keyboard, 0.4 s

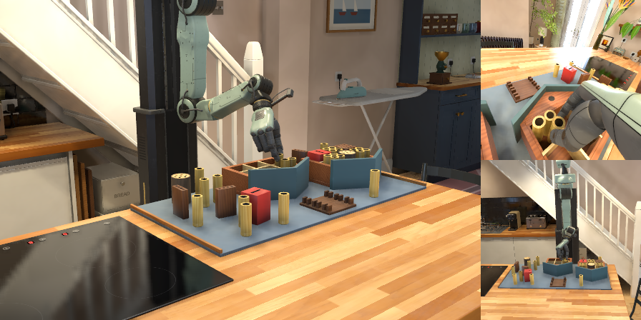R 121 448 1813, 35 93 -13, -35 0 -94, 12, tips 20 34 149, 21 78 150, 8 53 80, -13 50 71. Base. Camera 1494, 0 25 97, 100 0 0

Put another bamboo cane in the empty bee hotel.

> f11 s1 x12
